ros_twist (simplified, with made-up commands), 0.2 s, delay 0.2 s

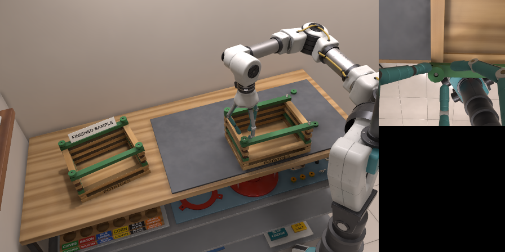R 436 -16 196, 0 1 -100, -88 -48 0, 35, tips 0 -25 199, 22 9 199, -18 15 199. Base. Camera -151 800 1144, 55 -50 -66, -74 -67 -11

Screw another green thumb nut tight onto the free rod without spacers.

twist: {linear: {x: 0.040, y: -0.243, z: -0.005}, angular: {x: -0.04, y: -0.02, z: 0.43}}
gripper: {position: 0.036}
thumb: {thumb_x: 0.000, thumb_y: 0.000, thumb_z: 0.000}
index: {index_x: 0.000, index_y: 0.000, index_z: 0.000}
middle: {middle_x: -0.004, middle_y: -0.005, middle_z: 0.000}
cmd_vel: {linear: {x: 0.000, y: 0.000}, angular: {z: 0.00}}
